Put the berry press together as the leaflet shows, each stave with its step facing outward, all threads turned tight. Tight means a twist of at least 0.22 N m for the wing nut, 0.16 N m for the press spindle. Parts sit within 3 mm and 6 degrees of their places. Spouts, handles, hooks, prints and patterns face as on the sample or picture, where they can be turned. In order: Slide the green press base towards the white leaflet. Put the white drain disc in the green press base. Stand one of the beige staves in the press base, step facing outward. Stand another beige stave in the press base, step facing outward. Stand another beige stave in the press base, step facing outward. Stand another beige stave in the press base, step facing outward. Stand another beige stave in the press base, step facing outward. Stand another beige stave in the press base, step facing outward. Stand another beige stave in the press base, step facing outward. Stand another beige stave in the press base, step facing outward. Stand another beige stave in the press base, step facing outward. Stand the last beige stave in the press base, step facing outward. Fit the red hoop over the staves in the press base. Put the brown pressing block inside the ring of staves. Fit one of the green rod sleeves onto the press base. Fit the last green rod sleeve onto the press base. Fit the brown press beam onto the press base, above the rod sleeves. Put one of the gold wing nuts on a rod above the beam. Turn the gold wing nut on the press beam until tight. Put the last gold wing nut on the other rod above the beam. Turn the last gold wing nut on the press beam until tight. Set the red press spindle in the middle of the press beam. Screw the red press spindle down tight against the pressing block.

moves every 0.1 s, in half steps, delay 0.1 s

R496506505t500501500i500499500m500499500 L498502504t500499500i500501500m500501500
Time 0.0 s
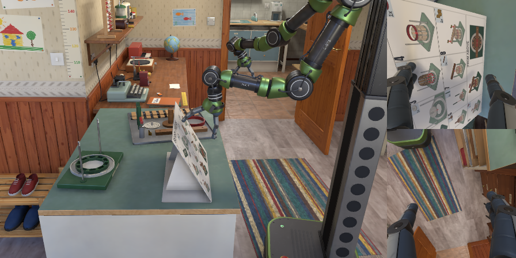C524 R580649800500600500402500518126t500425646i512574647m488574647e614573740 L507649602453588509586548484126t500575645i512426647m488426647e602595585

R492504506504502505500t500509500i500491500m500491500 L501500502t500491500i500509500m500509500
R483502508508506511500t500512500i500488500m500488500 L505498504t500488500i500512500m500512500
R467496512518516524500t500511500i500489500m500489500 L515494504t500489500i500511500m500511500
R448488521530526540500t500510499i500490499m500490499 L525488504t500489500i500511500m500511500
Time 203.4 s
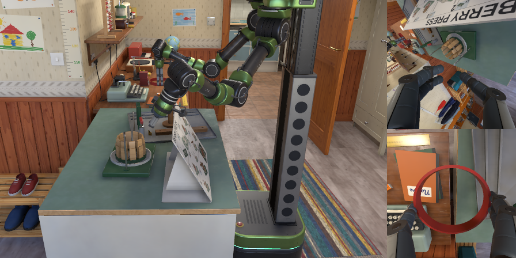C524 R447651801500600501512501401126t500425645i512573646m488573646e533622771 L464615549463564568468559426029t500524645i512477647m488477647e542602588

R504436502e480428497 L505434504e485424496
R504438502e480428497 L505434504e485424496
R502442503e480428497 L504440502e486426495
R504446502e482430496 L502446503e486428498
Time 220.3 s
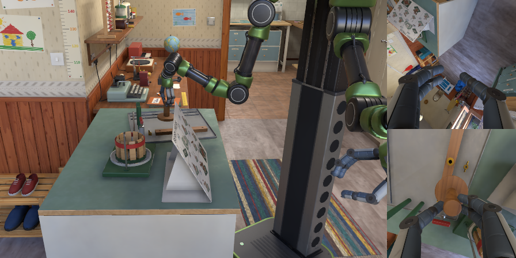C524 R464648680501600501556500417023t500479645i512520647m488520647e553626660 L580599412433564537513559420029t500524645i512477647m488477647e624586487

R452474376498494501500
R450474377500494500500
R448476377499494498500
R446476378
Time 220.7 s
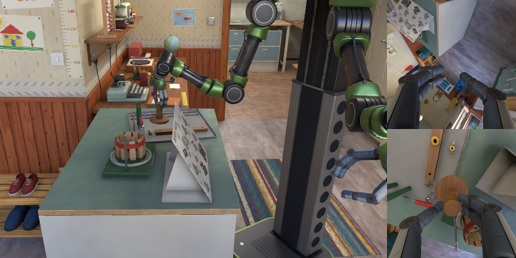C524 R457644661500600501558501419023t500479645i512520647m488520647e547624657 L580599412433564537513559420029t500524645i512477647m488477647e624586487

R443478378497494500500
R442480379498494501500
R438482381498494501500
R435484384498494501500
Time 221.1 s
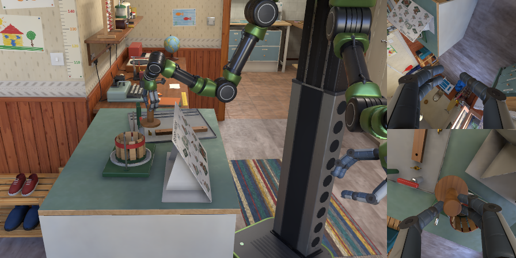C524 R448641641501600501561500421023t500479645i512520647m488520647e536619649 L580599412433564537513559420029t500524645i512477647m488477647e624586487

R430488387
R428494394498494501500
R434504415
R445512436500496500500
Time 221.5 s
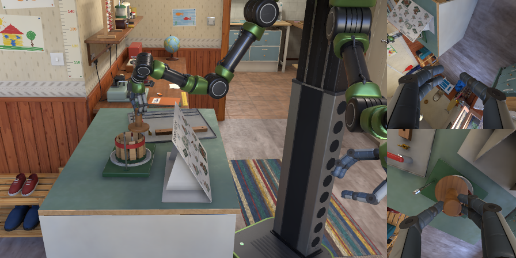C524 R435639619501600501564500423023t500479645i512520647m488520647e522609638 L580599411433564537513559420029t500524645i512477647m488477647e624586487

R465516464
R482516483
R496512498
hold
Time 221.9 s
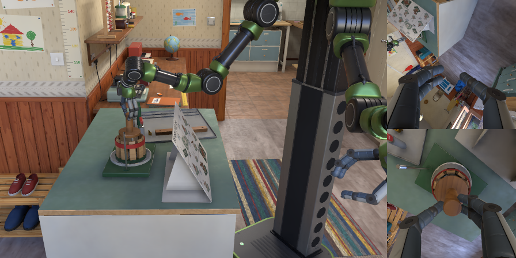C524 R429641612501600501565500424023t500479645i512520647m488519647e518605635 L580599411433564537513559420029t500524645i512477647m488477647e624586487

R501502504498500501500
hold
hold
R501502504
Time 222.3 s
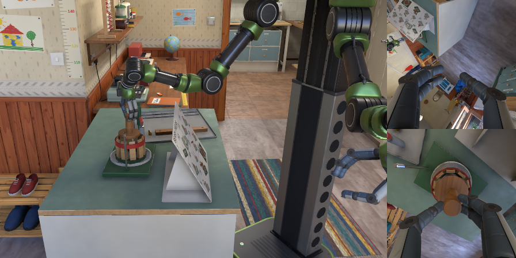C524 R429642612501600501565500424023t500479645i512520647m488520647e518606635 L580599412433564537513559420029t500524645i512477647m488477647e624586487

R501506504499500498500
R499510506
R499516506499500496500
R499534506
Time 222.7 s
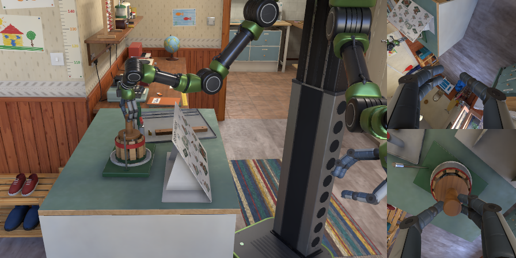C524 R429643612502600500565499424023t500479645i512520647m488519647e518605635 L580599412433564537513559420029t500524645i512477647m488477647e624586487

R499554506
R501572504
R502580506
R504574505
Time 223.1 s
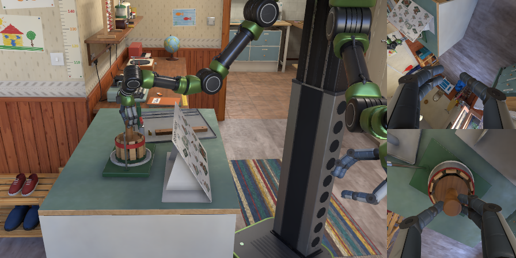C524 R428651613503600501565498424023t500479645i512520647m488519647e518606635 L580599412433564537513559420029t500524645i512477647m488477647e624586487

R504560505
R502542503
R502526503
R502516503
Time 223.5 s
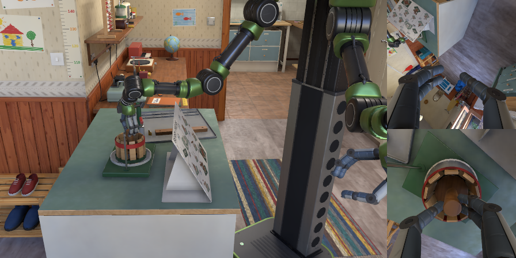C524 R429661613503600501565498424023t500479645i512520647m488520647e519606636 L580599412433564537513559420029t500524645i512477647m488477647e624586487

R502510503
hold
hold
hold
Rt500506498i500495498m500495498
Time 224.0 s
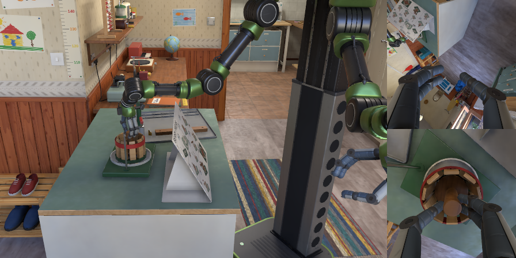C524 R429662613503600500565499424023t500479645i512520647m488520647e519606636 L580599412433564537513559420029t500524645i512477647m488477647e624586487

R501500504t500499500i500499500m500499500
Rt500498500i500501500m500501500
Rt500498500i500503500m500503500
R502494503t500497500i500504500m500504500
R502482503t500493500i500509500m500508500
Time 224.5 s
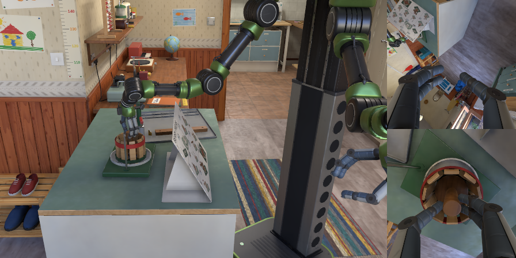C524 R428662613503600500565499424028t500476646i512522647m488522647e519606636 L580599412433564537513559420029t500524645i512477647m488477647e624586487

R502460506t500494500i500507500
R502438513499498498500
R500418533
R499408556499496498500
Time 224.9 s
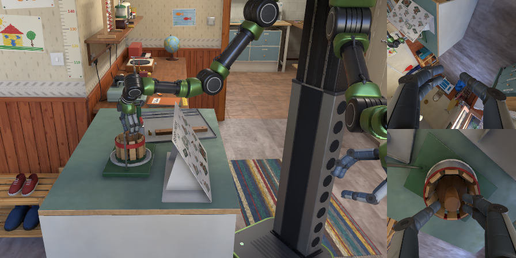C524 R429657613503600500565498424041t500470646i512529647m488528647e519607636 L580599412433564537513559420029t500524645i512477647m488477647e624586487

R498414584499494498500
R497426610497494500500
R496446631497494500500
R495462644497494500500
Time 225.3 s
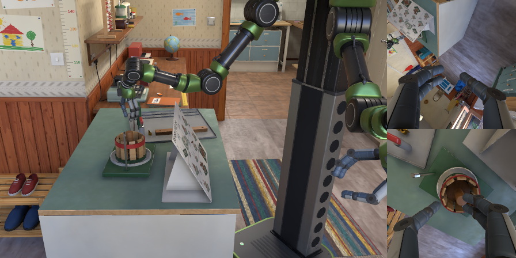C524 R428641627503600499567497426042t500470646i512529647m488529647e518608643 L580599412433564537513559420029t500524645i512477647m488477647e624586487

R496478648499494498500
R496488651499494498500
R496496651499494498500
R494504652497492500500
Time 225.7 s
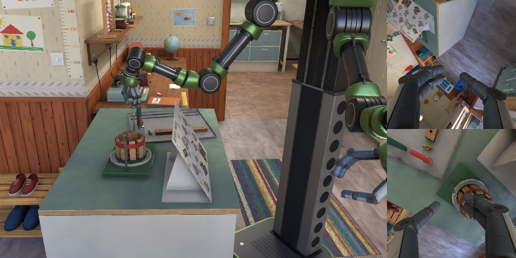C524 R427637650504600498570496428042t500470646i512529647m488529647e518610653 L580599412433564537513559420029t500524645i512477647m488477647e624586487

R496512651497492500500
R496518651
R495526649497494500500
R493534648498494501500
